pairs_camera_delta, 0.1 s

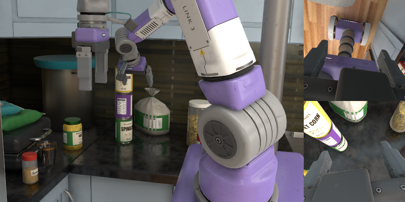R -55 -75 1437, 16 57 80, 97 8 -25, 94. L -136 -46 871, -2 98 22, 20 -21 96, 94. Camera 1438, 2 -98 -22

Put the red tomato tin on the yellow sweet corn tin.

R: position x=+21 y=+20 z=-23 rotation rx=+0.5 ry=+9.1 rz=+1.4 | L: position x=+0 y=+0 z=+0
